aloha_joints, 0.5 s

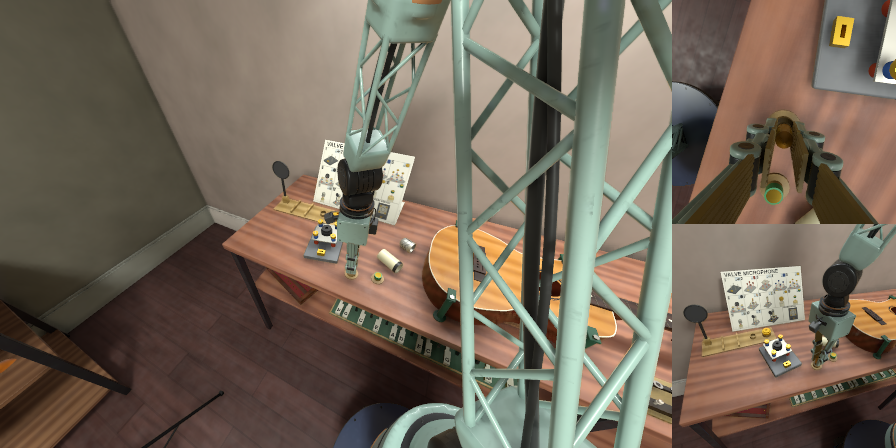R joints -13 24 137 0 19 -60, 524 112 50, 0 0 -100, 95 -30 0, 18. Torso joints 17. Base. Head -5 42. Camera 63 203 653, 74 -6 -67, -8 -100 0
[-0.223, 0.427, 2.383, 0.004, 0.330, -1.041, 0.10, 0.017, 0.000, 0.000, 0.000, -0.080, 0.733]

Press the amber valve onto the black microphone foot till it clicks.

[-0.228, 0.349, 2.327, 0.002, 0.464, -1.035, 0.00, 0.017, 0.000, 0.000, 0.000, -0.080, 0.733]
